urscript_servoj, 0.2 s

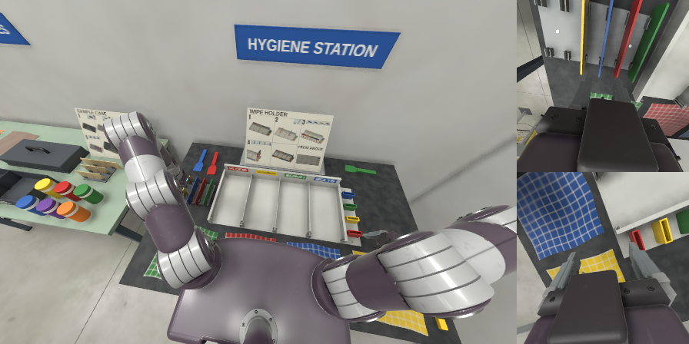R joints 64 16 64 79 23 44 -161, 229 -395 134, 9 42 -90, 98 -21 0, 92. L joints 39 53 3 104 0 20 -39, 375 440 119, 0 0 -100, 0 -100 0, 39. Torso joints 833. Base. Camera 14 11 873, 57 9 -82, 16 -99 0
servoj([1.1106, 0.2796, 1.1155, 1.3826, 0.3938, 0.7601, -2.8133]) # right
rq_move(7) # right
servoj([0.6751, 0.9268, 0.0485, 1.8219, 0.0010, 0.3457, -0.6807]) # left
rq_move(148) # left
set_torso([0.833])
set_base([0.000, 0.000, 0.0000])

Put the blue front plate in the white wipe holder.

servoj([0.6705, 0.9375, 0.0458, 1.8081, -0.0010, 0.3525, -0.6743]) # left
rq_move(156) # left
set_base([0.000, 0.000, -0.0001])
